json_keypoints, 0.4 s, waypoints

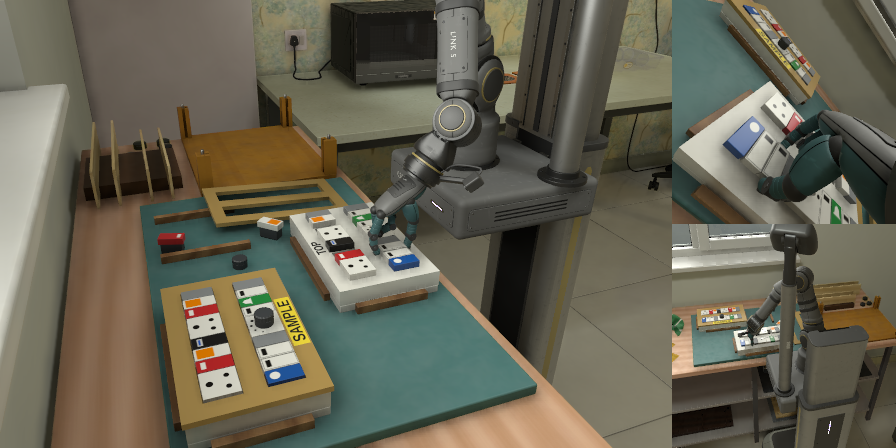R 327 233 868, 0 -2 -100, 100 -1 0, 26, tips 13 12 104, 14 65 105, 5 38 52. Base. Camera 681 949 1321, -30 -83 -46, -94 34 0
{"arm": {"points": [326.9, 235.6, 988.0, 303.5, 233.1, 868.0, 349.9, 232.9, 868.0], "thumb": [13.0, 12.2, 104.4], "index": [13.5, 64.6, 105.2], "middle": [5.3, 37.7, 52.4]}, "base": [0.0, 0.0, 0.000]}

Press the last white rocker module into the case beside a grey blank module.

{"arm": {"points": [326.3, 235.6, 997.0, 298.5, 233.2, 877.1, 353.7, 232.9, 877.0], "thumb": [12.9, 6.0, 104.4], "index": [13.5, 70.4, 105.1], "middle": [5.3, 36.7, 57.4]}, "base": [0.0, -0.1, 0.000]}
